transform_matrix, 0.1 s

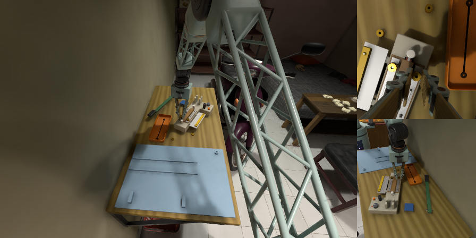R 836 263 94, 0 0 -100, 22 98 0, 19. Camera 63 217 760, 73 6 -68, 9 -100 0
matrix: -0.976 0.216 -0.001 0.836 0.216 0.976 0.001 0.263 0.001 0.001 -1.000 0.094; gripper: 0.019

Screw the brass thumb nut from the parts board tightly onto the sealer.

matrix: -0.934 0.357 -0.001 0.836 0.357 0.934 0.001 0.263 0.001 0.001 -1.000 0.096; gripper: 0.011
